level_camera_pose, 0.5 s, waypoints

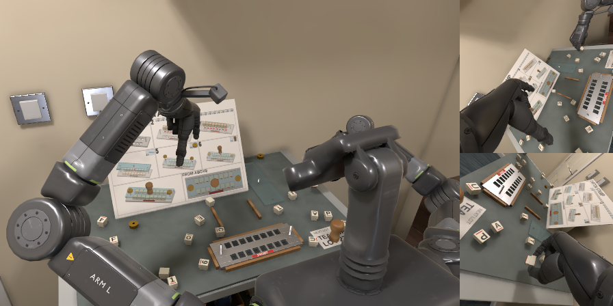R 288 655 929, -3 98 17, -99 0 -16, 9, tips 16 29 124, 16 62 125, 7 45 63, -10 42 56, -22 42 51. L -77 403 686, 0 100 0, -21 0 -98, 72, tips 15 12 123, 15 -105 124, 6 -43 74, -10 -40 66, -22 -39 60. Base. Camera 723, 2 52 85, 100 -4 0
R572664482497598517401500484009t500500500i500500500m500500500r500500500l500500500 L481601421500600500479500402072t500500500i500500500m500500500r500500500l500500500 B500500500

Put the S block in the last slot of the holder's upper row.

R570667477472566570407500463000t501514496i501488496 L481601421500600500479500402071
